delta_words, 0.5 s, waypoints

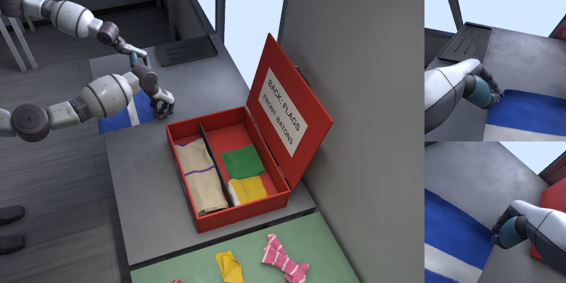R -245 1230 1144, -32 94 -11, 89 34 31, 0, tips 19 49 153, 30 67 156, 6 66 154. L -344 1222 1395, 18 80 -58, -75 -26 -60, 0, tips 21 -50 151, 30 -69 154, 6 -72 153. Base. Camera 1254, 0 78 63, 100 0 0

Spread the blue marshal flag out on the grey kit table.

R right 0 open 15t502491501i500509498m500508500 L open 13t500508502i500495501m500497501 B500500500
